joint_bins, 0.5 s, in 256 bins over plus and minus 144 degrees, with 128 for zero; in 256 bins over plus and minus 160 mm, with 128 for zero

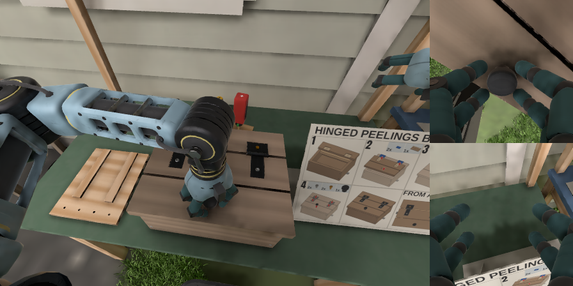R joints 69 68 -42 118 53 -88 140, 557 -343 362, 77 -18 -62, -22 -98 1, 65, tips 19 -41 131, 19 41 131, -19 41 131, -19 -41 131. L joints 91 30 -85 129 -86 94 46, 304 46 183, 0 0 -100, 60 -80 -1, 28, tips 19 22 131, 19 -23 131, -19 -22 131, -19 22 131. Torso joints 678. Base. Head 8 49. Camera 130 10 583, 65 9 -76, 14 -99 0

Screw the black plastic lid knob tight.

129 128 128 128 128 127 128 151 128 128 128 128 128 128 128 128 128 128 128 128 131 128 126 128 130 126 182 66 128 128 128 128 128 128 128 128 128 128 128 128 124 128 128 128 128 128
